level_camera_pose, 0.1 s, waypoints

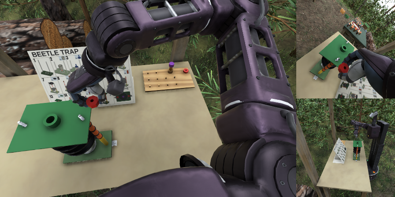R -144 299 186, 1 100 0, -100 1 -8, 23, tips 13 21 104, 20 56 105, 5 55 105, -8 35 47, -18 35 43. Base. Camera 631, 0 84 54, 100 0 0
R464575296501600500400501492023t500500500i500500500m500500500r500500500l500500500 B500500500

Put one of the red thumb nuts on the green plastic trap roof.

R455577291500600500401500489008t503528490i498485496m499488495r500499501l501499500
